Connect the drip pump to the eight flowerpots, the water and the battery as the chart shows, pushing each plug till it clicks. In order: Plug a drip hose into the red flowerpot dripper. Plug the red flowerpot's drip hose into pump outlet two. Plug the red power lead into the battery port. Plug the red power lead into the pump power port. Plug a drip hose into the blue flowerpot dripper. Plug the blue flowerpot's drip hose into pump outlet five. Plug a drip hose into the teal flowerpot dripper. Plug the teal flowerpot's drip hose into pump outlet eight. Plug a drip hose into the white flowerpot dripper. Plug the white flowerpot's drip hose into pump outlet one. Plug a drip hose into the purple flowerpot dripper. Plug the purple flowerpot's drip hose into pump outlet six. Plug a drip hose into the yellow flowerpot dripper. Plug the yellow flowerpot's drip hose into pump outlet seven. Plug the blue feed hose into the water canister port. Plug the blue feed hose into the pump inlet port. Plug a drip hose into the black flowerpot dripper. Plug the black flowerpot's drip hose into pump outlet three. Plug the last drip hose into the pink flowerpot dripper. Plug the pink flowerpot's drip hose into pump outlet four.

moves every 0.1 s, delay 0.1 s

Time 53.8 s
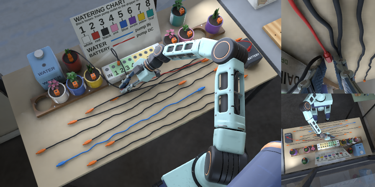C566 R476793387433570475536501407023e572684364

hold
hold
hold
hold
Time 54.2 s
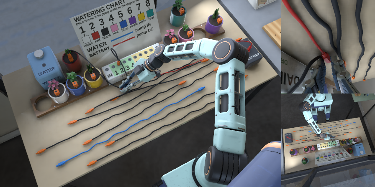C566 R477793386432569475535501407014e572685364

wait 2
R503504503501500498511
R503502503
R503500503
R503499503
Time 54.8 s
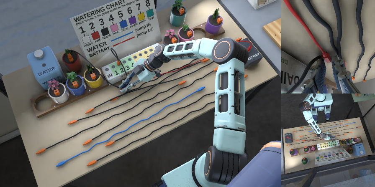C566 R477793387433570475536501407021e572684363

R502496502
R501492501
R503487501
R506483502
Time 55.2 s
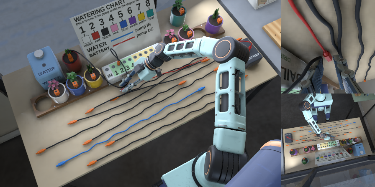C566 R478792387434571476535501407025e572682363

R512479504
R516478507
R512486505
hold
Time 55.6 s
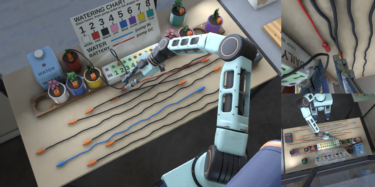C566 R483783389434571476535501406025e576675361

hold
hold
hold
R501508502500499500500
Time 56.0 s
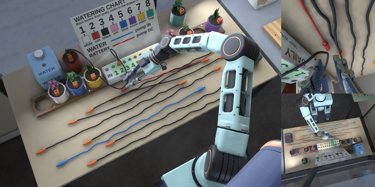C566 R483782389434571476536501407025e577674361

R502516503500497500500
R499521501500496500500
R494521499500496500500
R493518497500497500500
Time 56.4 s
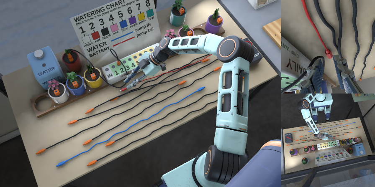C566 R483789390435571472540501408025e575680362

R494514497
R494509497
R494507496
R495506496
